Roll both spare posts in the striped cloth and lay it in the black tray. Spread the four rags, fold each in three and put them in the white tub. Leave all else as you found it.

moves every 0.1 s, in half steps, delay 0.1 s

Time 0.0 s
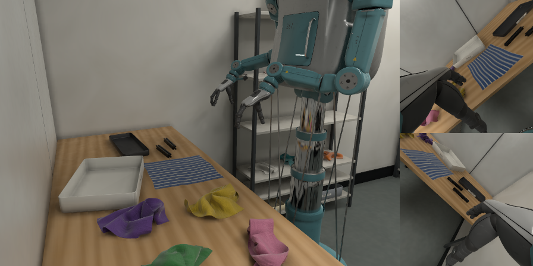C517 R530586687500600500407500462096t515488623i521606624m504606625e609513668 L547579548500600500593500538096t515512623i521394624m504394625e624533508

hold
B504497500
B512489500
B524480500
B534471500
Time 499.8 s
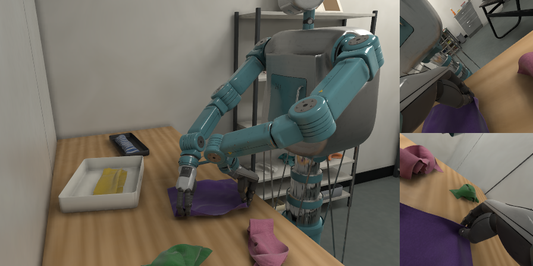C517 R485625461497599486473486405000t516541623i522556625m504556625e523552548 L533624472500600499414500449000t513457624i521452625m503455624e566547435

R500500500
hold
hold
R500498500t502520491i498486494 L502498502t505477490i498516492m502505497
Rt500509496i499493497m500497498 Lt504486494i499508496m501501498
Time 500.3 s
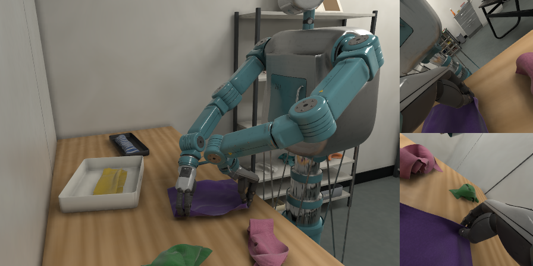C517 R485625460497599487473486405000t516541623i522556625m504556625e523552547 L533624472500600500414500450000t513457624i521452625m503455624e566547435

R498496498t499497500i499501500m500503500 L504498504t502502499i500495500m500491501
Rt499493501i500503500m500504500 L504496504t502502500i500497500m500493501
R500496496t499488502i500509501m500508501 L506496504t502509501i500491500m500488501
R500496498t500492502i500505501m500504501 L504496502t501507502i499496500m501492501
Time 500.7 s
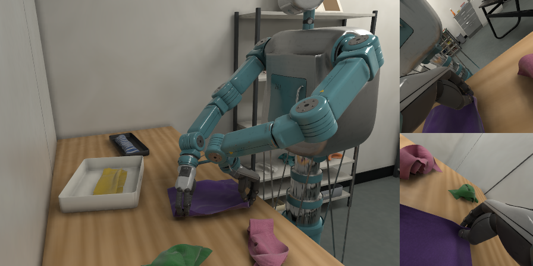C517 R485625460497599487473486405006t515537623i521558625m504559625e523551547 L534624473500600500414500450000t514458624i522446626m503448625e567547434

R500496498t500491500i500507500m500507500 L504498504t501512501i499490499m502487500
R500498498t500498500i500501500m500502500 L504498504t500504500i499497500m501497500
R500496498t500494500i500506500m500506500 L506496504t500506500i500494500m500495500
R500496498t500498500i500502500m500502500 L506496502t500501499i500498500m499499500
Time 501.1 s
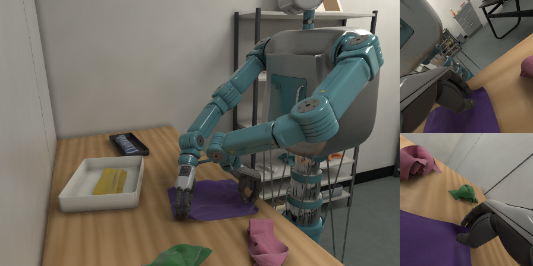C517 R485624460497599487473486405021t515529624i521564625m504565625e523551547 L535623473500600500413500450014t515468625i521439625m505438625e567547433

R500496498t500493500i500507500m500507500 L504496502t500507500i500493500m499493500
R498494498500502500500t500499500i500501500m500501500 L504496502500498500500t500502500i500498500m500498500
R498484502t500495500i500505500m500505500 L506486496500490500500t500506500i500494500m500494500
R499476510500504500500t500498500i500502500m500501500 L505478488500482500500t500502500i500498500m500498500
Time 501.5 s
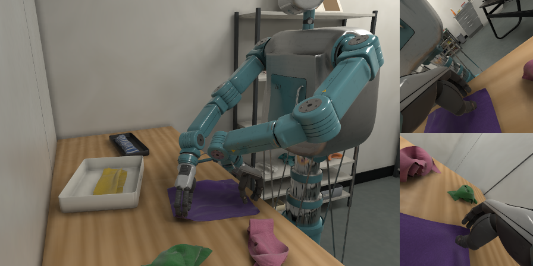C517 R485623459497599487473486405030t515524625i521569625m504570625e523551547 L536622474500600500414500449023t515472625i521434625m504434625e568547433

R501472516500506500500t500496500i500504500m500504500e460494546 L505472486500476500500t500507500i500493500m500493500
R501472516500506500500t500498500i500502500m500501500 L505472486500476500500t500502500i500498500m500498500
R501472516500506500500t500497500i500503500m500503500 L505472484500476500500t500506500i500495500m500495500
R501472516500506500500 L505474484500476500500t500502500i500498500m500499500
